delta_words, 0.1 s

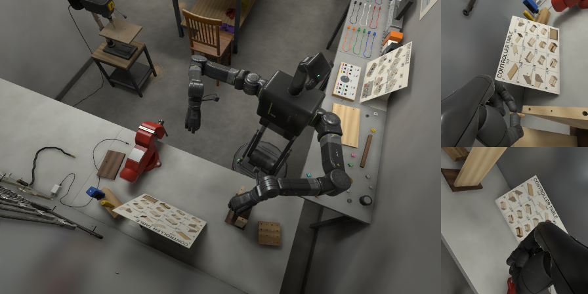R -141 1049 569, -17 98 0, 0 0 -100, 0, tips 21 44 80, 18 47 124, 6 44 74, -10 40 66, -23 39 60. L 71 1059 161, -6 97 -25, 98 11 19, 0, tips 17 -37 106, 19 -53 108, 6 -44 67, -10 -41 60, -21 -40 54. Base. Camera 1380, -1 91 41, 100 1 0

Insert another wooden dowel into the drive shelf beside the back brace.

R left 1t501499500i500501501m500500500r500500500l500500500 L left 15 down 6 away 1 tipnear 1 cw 2 tipright 1t501496499i501503498m500499499r499499499l500499498 B500500500
